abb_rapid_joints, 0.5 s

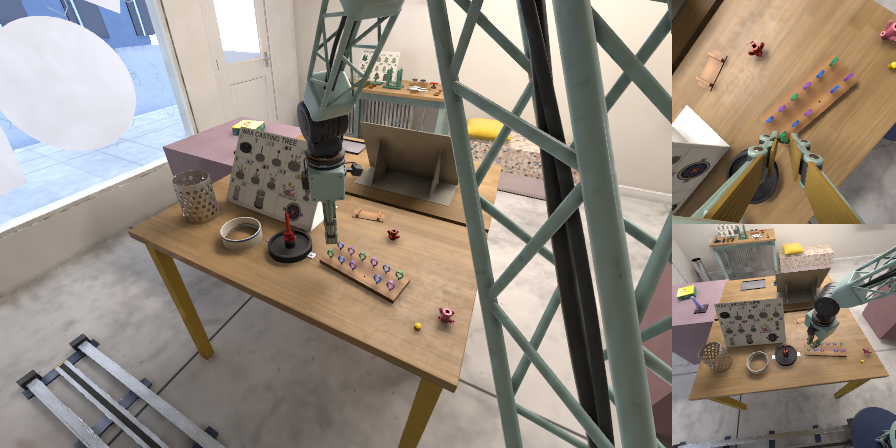R joints -21 30 108 -8 37 114, 736 237 125, 12 -4 -99, -99 -6 -12, 21. Torso joints 56. Base. Camera 68 212 651, 80 1 -59, 2 -100 0
MoveAbsJ [-20.7,29.6,108.0,-8.0,36.9,113.7], vmax, fine, tool0;
g_MoveTo 20.8;
Set_torso [56.1];
Set_base [0.0,0.0,0.0];

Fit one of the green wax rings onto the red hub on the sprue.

MoveAbsJ [-17.9,32.7,103.0,17.2,36.2,118.6], vmax, fine, tool0;
g_MoveTo 0.4;
Set_base [0.1,0.1,0.0];
